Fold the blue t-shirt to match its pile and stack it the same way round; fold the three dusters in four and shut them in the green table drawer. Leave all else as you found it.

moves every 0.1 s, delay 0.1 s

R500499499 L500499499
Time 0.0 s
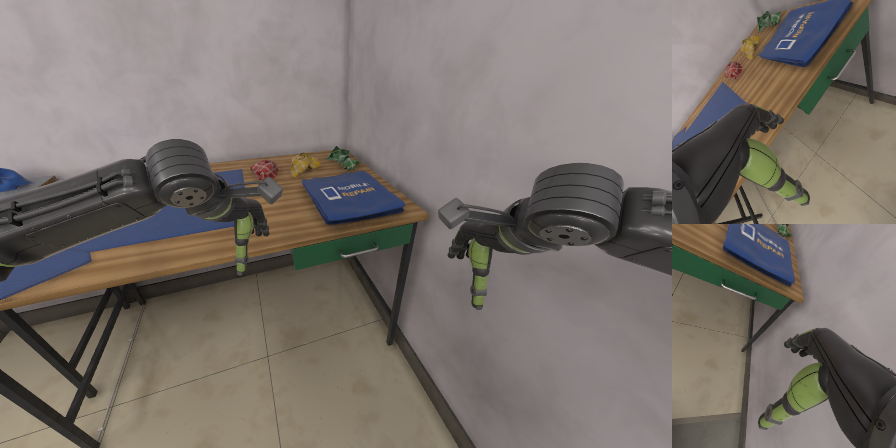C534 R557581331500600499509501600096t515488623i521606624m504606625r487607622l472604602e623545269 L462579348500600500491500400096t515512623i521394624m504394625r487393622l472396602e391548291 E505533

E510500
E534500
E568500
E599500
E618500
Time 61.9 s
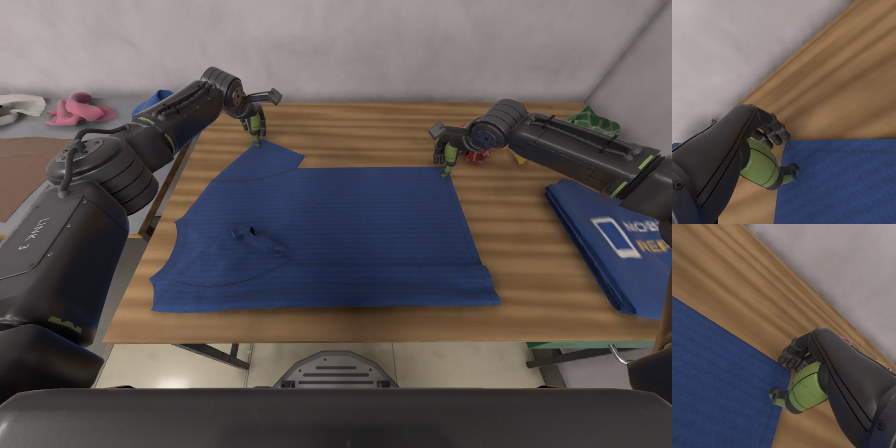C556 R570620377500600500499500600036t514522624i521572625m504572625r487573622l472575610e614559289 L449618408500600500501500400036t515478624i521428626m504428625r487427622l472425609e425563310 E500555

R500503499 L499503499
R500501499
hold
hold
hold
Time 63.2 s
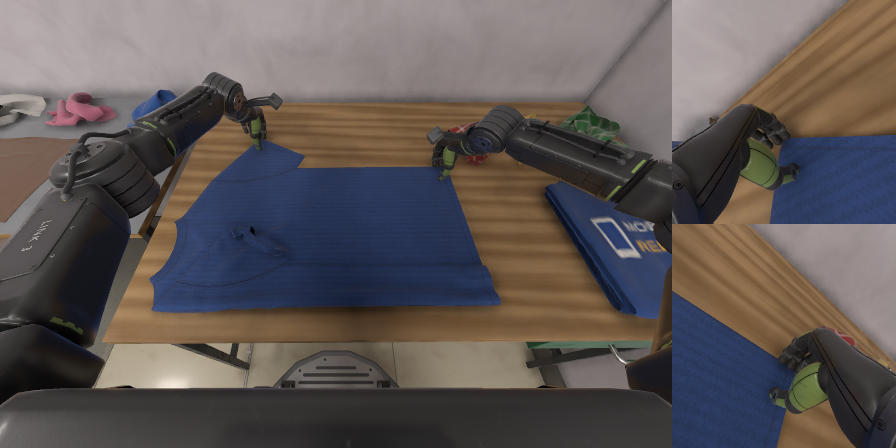C556 R570622377500600500499500600036t514522624i521572625m504572625r487573622l472575610e614560289 L448620408500600500501500400036t515478624i521428626m504428625r487427622l472425609e425564310 E500555

hold
R500502499 L499502498
R500504499 L499504498
R499504500 L500504498
R499503500 L500503499
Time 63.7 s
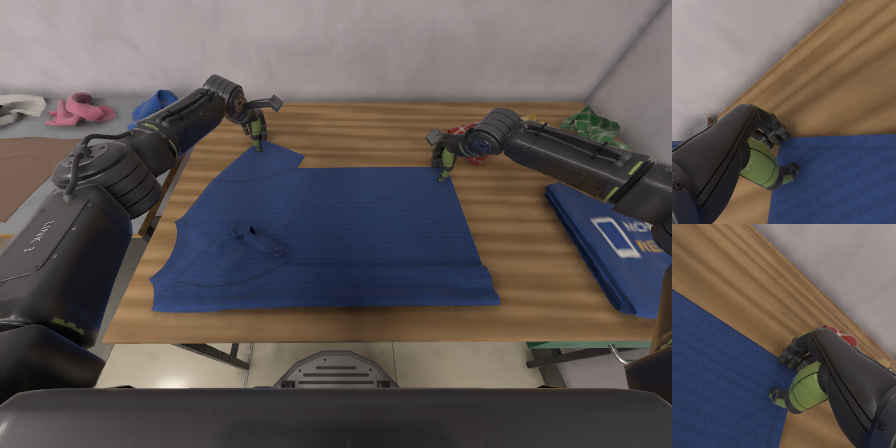C556 R570623377500600500499500600036t514521624i521572625m504572625r487573622l472575610e614561289 L448621408500600500501500400036t515478624i521428625m504428625r487427622l472425609e425564310 E500555

R500504499t501500500 L500504499
hold
R500503499
Lt501501501
hold
Rt502500501 Li500499500
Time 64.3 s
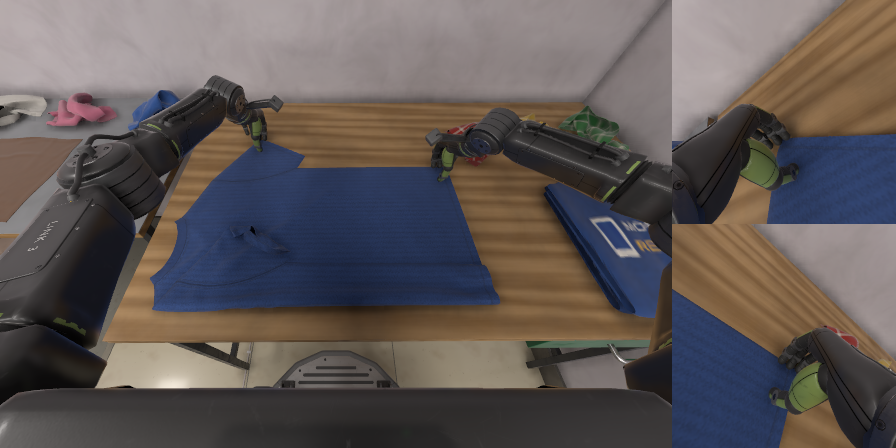C555 R570623378500600500499500600036t514521624i521572625m504572625r487573622l472575610e613561290 L449622408500600500501500400036t514479624i521428625m504428625r487427622l472425609e427565311 E500555

hold
hold
Lt502501500
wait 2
Rt501506500i500495500m500496500r500494500l500496500 Lt501496500i500505500m500504500r500506500l500506500
hold
Rt500506500i500494500m500496501r500494500 Li500505500m500504500r500506499l500506500
Rt500507499i500494500m500496500r500494500l500495500 L499504499t501495500i500505500m500504500r500506499l500505500
R499503500t500507499i500494500m500495500r500494500 Li500505500m500504500r500506500l500505500
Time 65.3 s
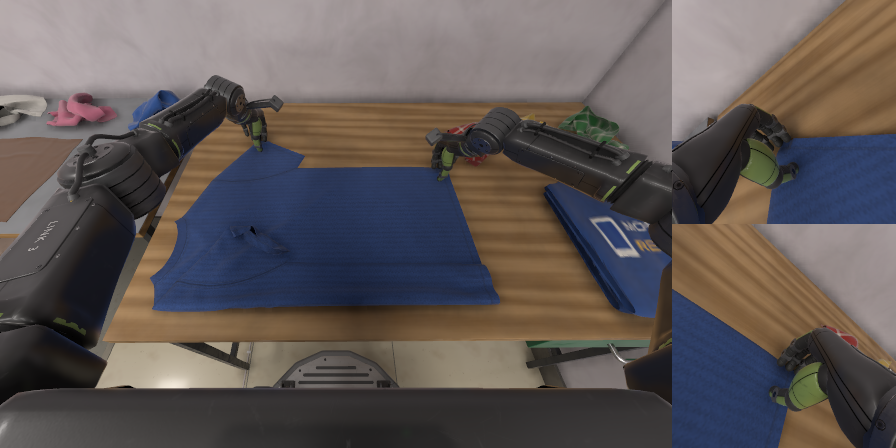C555 R570623378500600500499500600029t515524625i521567626m504568625r487567622l472571610e613561290 L449621408500600500501500400030t514477624i521432625m504432625r487433622l472431609e427565311 E500555

Ri500494500m500494500r500494500l500495500 Lt501495500i500505500m500504500l500505500
R500502499t501505500i500494500m500495500r500494500l500494500 Lt501494500i500505500m500504500r500505500l501505500
R500502499t501505500i500494500m500495500r500494500l500494500 L499503499t501494500i500505500m500504500r500505500l501505500
Rt501505500i500494500m500495500r500494500l500494499 Lt501498500i500506500m500504500r500505500l500505500
Rt500506500i500494500m500495500r500494500l500493499 Li500506500m500505501r500505500l500504500
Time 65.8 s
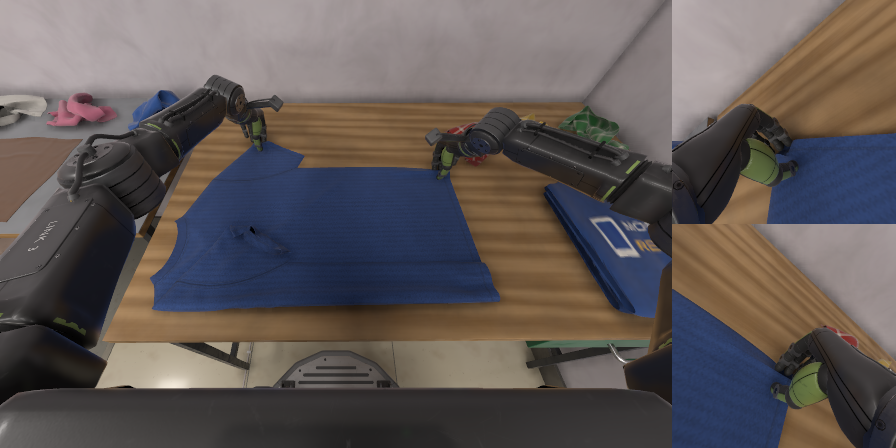C555 R570623378500600500499500600016t515529625i521558626m504561625r487558622l472563610e613561290 L449621408500600500501500400020t514474625i521440626m504438625r487442622l473439609e427564311 E500555

R500503499t500506500i500493500m500495500r500494500 Li500506499m500505500r500506500l500504500
Rt500507500i500493499m500495500r500494499l501495500 Li500506500m500505500r500506500l500505500
Rt500503499i500494498m500495500r500495499l501496500 Li500505500m500506500r500506500l500505500
Rm500494500l500496500 Li500506499m500505500l500505500
R500503500m500494500l500496500 Lm500506500l500505500
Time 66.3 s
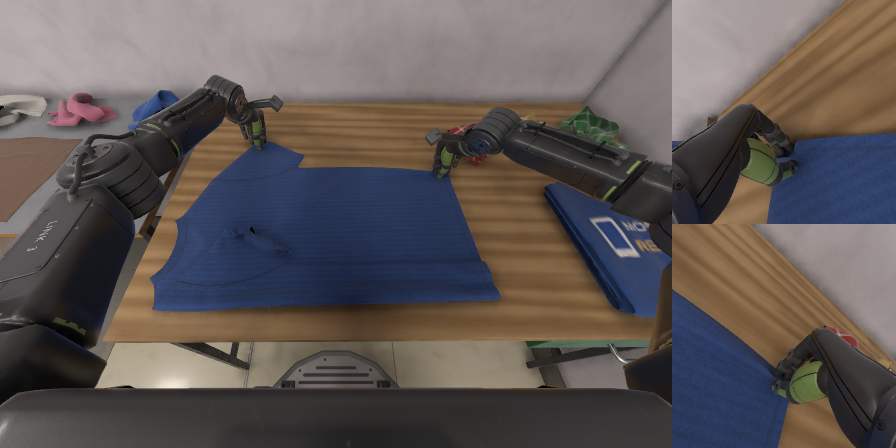C555 R570623378500600500499500600004t514532625i521549625m504553626r487548621l472554609e614561290 L449621408500600500501500400012t515474625i521448626m504446626r487450622l472446609e426565311 E500555

R500502499t501512497i500497499m500498499l500496500 Li500503499m500506500
Rt503528490i499489495m501496496 Lt501488498i500504499m500502499r500501500
Rt505540481i498481491m501493495 Lt503471491i499512494m500505496
R500502499t506542477i496478488m501491494 Lt505459482i497519490m501508494
Lt506459479i498521488m501509494
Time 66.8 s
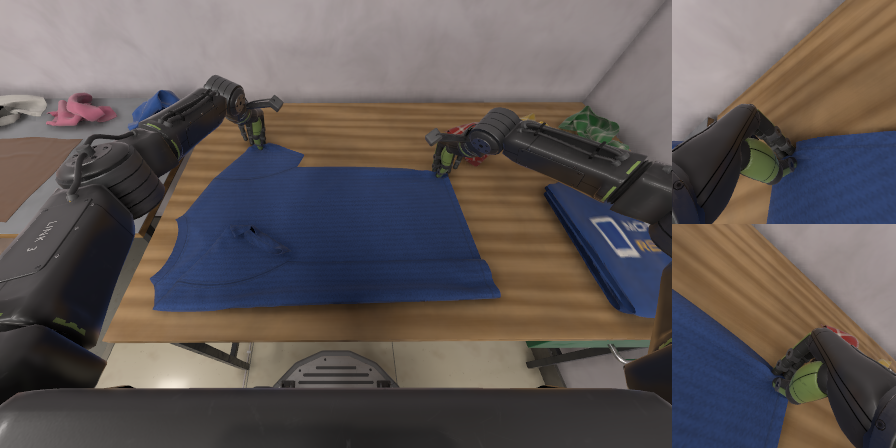C555 R570623378500600500499500600000t515537624i522549625m504549624r487547621l472549609e613561290 L449621408500600500501500400000t515468624i520454624m504453624r487453622l472451609e426565311 E500555

Ri497477488m501490495 Lm500508496
R500503500 L499503499m500509495
Lt505460479
Ri497476488m500489494 Lm502508496
Rt506540478 Lt505460479
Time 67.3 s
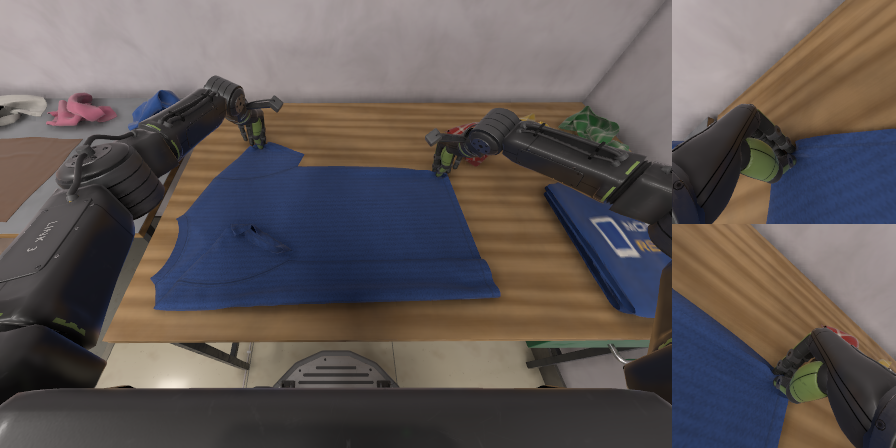C555 R570623378500600500499500600000t515538624i522550626m505549625r487547621l472549609e613561290 L449622408500600500501500400000t515466624i521452625m503455623r487453622l472451609e426565311 E500555

hold
Lm501509495
L500504499
hold
L500503499
R500502499
hold
R500503499
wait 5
R500500498 L500498497501500500500
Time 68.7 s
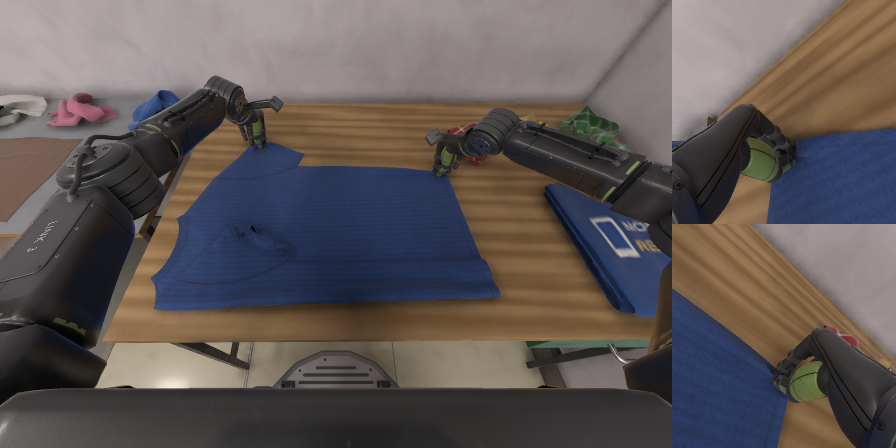C555 R570623378500600500499500600000t515538624i521550626m508550625r487547621l472549609e613561290 L449622408500600500501500400000t516466624i521452625m504455624r487453622l472451609e426565311 E500555

R500497496501500499500 L500491495502500500500
R500493494503500499500 L499481492504500500500t505460479
R500489493504500500500 L500473488505500500500
R500487492504500500500 L500471484505500500500
R500488492504500500500 L500473483504500500500
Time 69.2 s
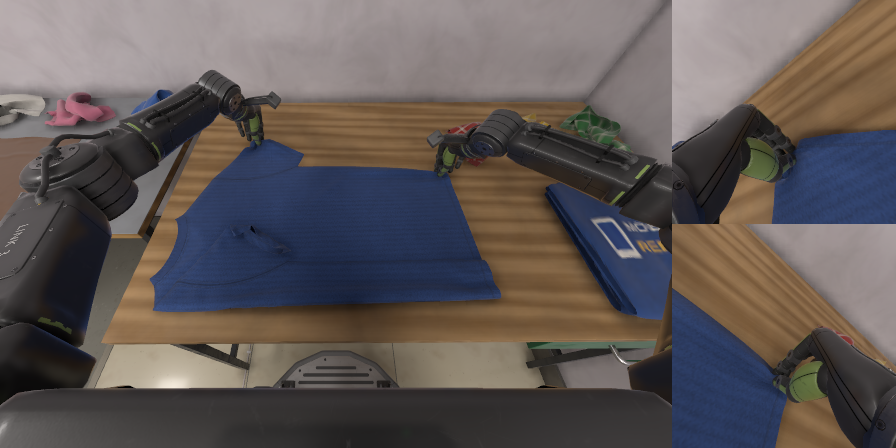C556 R570621376500600503499497600000t516538624i521550626m508550625r487547621l472549609e616561287 L449615405500600505501505400000t516465624i521452625m504455624r487453622l472451609e417562307 E500555

R499490493504500500500 L500474483503500500500
R499492493504500500500 L500475482503500500500
R500493492504500500500 L500476480503500499500
R500492492504500500500 L500477479503500499500e481489489
R500492492504500500500 L500479479503500500500
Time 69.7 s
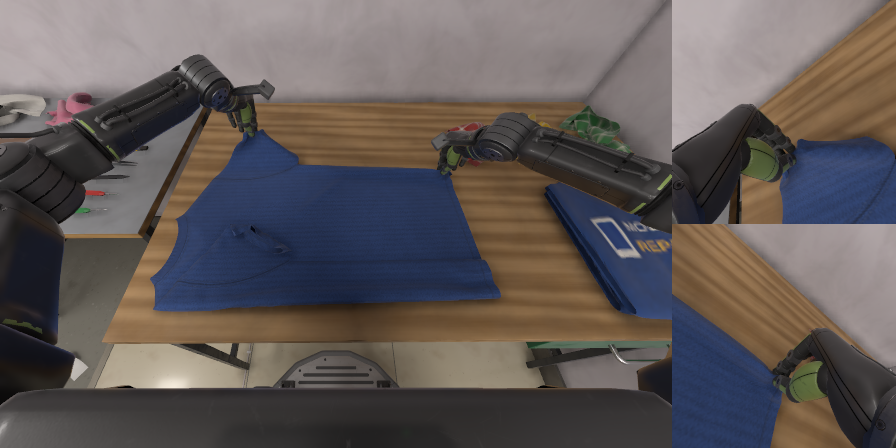C556 R570616373500599511499489599000t516538624i521550626m508550625r487547621l472549609e619560283 L449602396500599512501512401000t516465624i521452625m504455624r487453622l472451609e404558301 E500555

R499493492504500500500 L500482478502501500500
R500494492503500500500 L500483476502501500500
R500495491503500500500 L500483475502500500500
R500495491503500500500 L500483474502500500500
R499495491503500500500 L500484472502500500500
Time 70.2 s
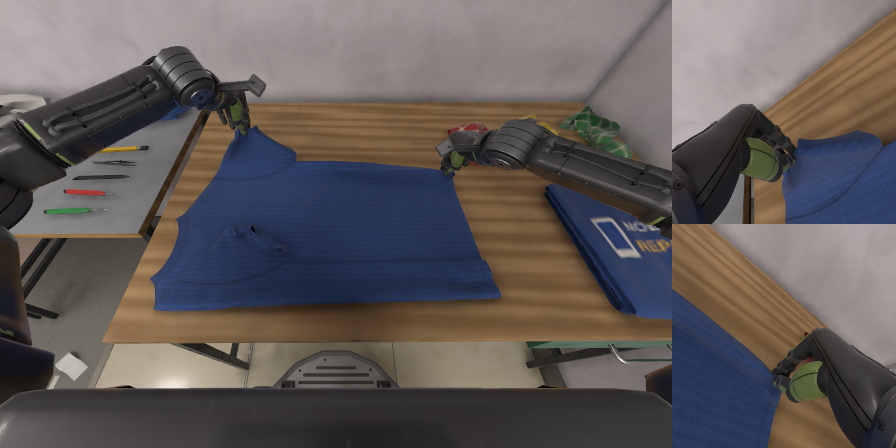C556 R571613369500598517500483598000t516538624i521550626m508550625r487547621l472549609e622560279 L449592384500599517500517401000t516465624i521452625m504455624r487453622l472451609e395554295 E500555

R500495490503500500500 L500485471503500500500
R500495490503500500500 L500486471503500500500
R499495491503500500500 L501488471502500500500
R500496491503500500500 L501489471502500500500e487494486
R500497491503500500500 L500492471502500500500
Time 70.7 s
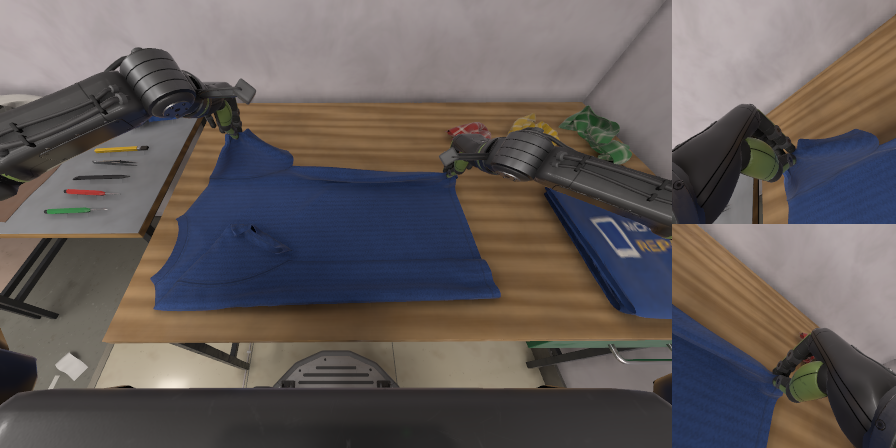C555 R570611365500597523500477597000t515538624i521550626m508550625r487547621l472549609e625560275 L449585370500598522501522403000t516465624i521452625m504455624r487453622l472451609e387553288 E500555

R500498490503499500500 L500494471502500500500
R500498491504499500500 L500497472503500500500
R499499491504500500500 L500501472503500500500
R500501491503501500500 L501504472503500500500
R500502491503500500500 L501507472503500500500
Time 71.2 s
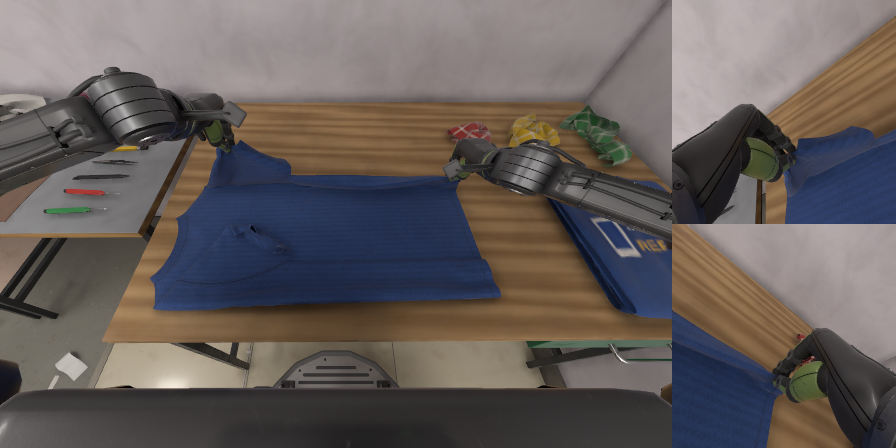C555 R570610361500596529499471596000t515538624i521550626m508550625r487547621l472549609e627560270 L449582355500596528501528404000t516465624i521452625m504455624r487453622l472451609e381552280 E500555

R500502492504500500500 L500510471503500500500
R500502491504500500500 L500512471504500500500
R500503491503500500500 L500514472504500500500
R499503492503500500500 L500516472504501500500
R500504492504500500500 L500514478503501500500
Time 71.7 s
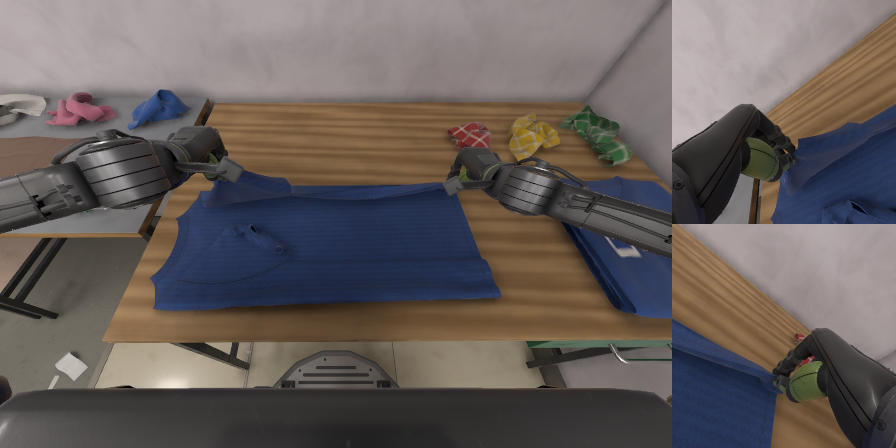C555 R571611357500594535500465594000t515538624i521550625m508550625r487547621l472549609e629561267 L449588340500594534501534406000t516465624i521452625m504455624r487453622l472451609e377555272 E500555

R500503492504500500500 L500508488
R500502495 Le500498499
hold
hold
hold
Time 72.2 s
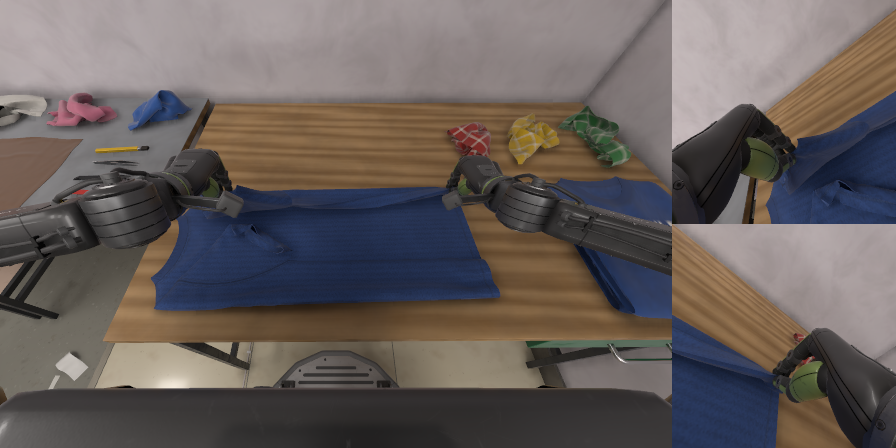C555 R571613354500592539500461592000t515538624i521550625m508550625r487547621l472549609e630563264 L449593335500593537500537407000t516465624i521452625m504455624r487453622l472451609e375557268 E500555

hold
hold
hold
L501499500
hold
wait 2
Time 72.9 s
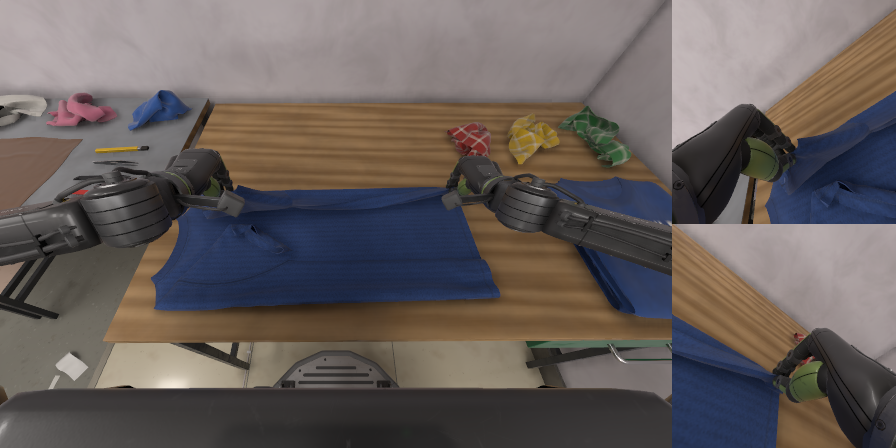C555 R570613354500592539500461592000t515538624i521550625m508550625r487547621l472549609e630563264 L449593335500593537500537407000t516465624i521452625m504455624r487453622l472451609e375557269 E500555

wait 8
Re500495501 Le500496500
R500500500e499492502 L500500499e500494500
Re498491502 Le500492500
Re498491502 Le501491500
Re498489502 Le501490500
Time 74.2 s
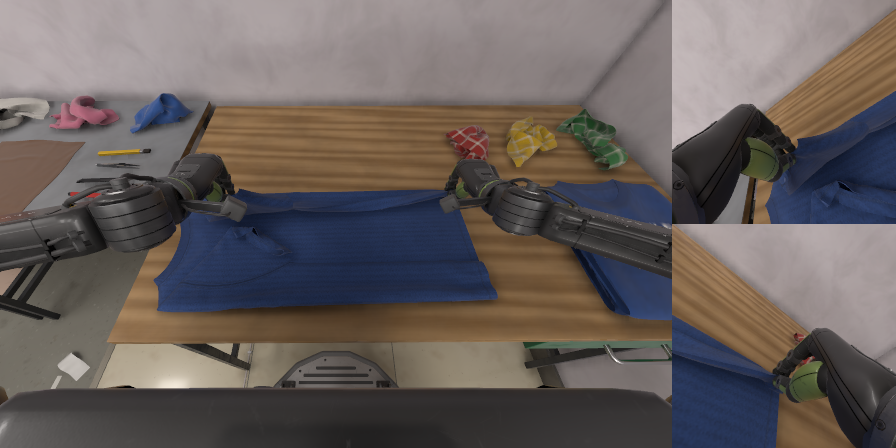C555 R570617354500592539500461592000t515538624i521550625m508550625r487547621l472549609e629563265 L449596335500593537500537407000t516465624i521452625m504455624r487453622l472451609e375558269 E500555

Re498489502 L499500499e501489499
Re497489502 Le501488500
Re497489502 Le501489500
R500499499e497489502 Le502489500
Re497488502 Le502488500
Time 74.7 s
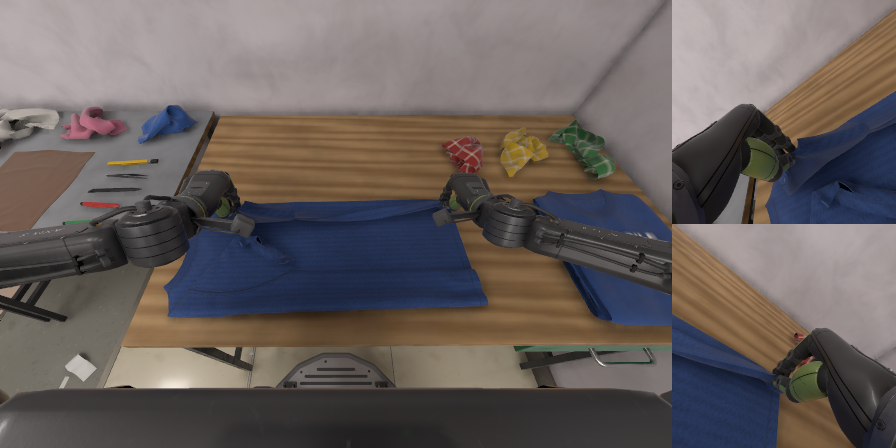C555 R570627354500592539500461592000t515538624i521550625m508550625r487547621l472549609e628567266 L449606335500593537500537407000t516465624i521452625m504455624r487453622l472451609e376562269 E500555

R500498500e496488503 Le502488501
Re497490502 L500499499e502490501
Re497493501 Le502492501
R500498499e498494501 L500498498e501494500
Re499496501 Le501496500
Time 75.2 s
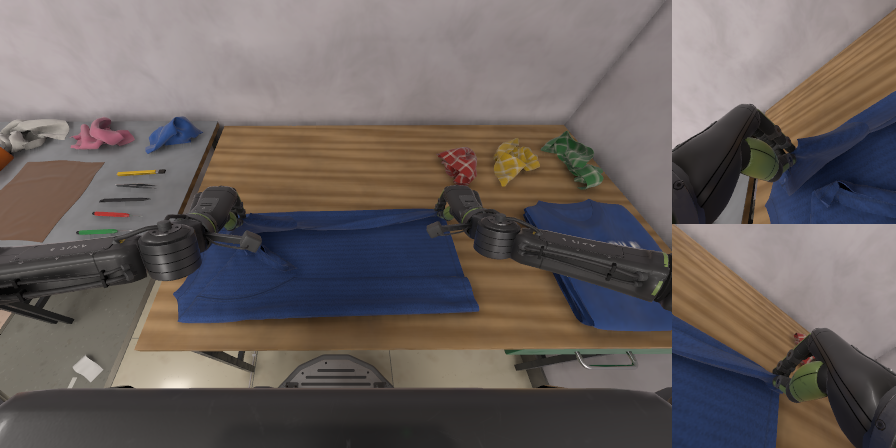C555 R571637354500592539499461592000t515538624i521550625m508550625r487547621l472549609e626572267 L449616335500593537500537407000t516465624i521452625m504455624r487453622l472451609e377566269 E500555

hold
hold
hold
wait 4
R500499498501500500500 L500501495499500500500
R500500496503500500500 L500505491498500500500
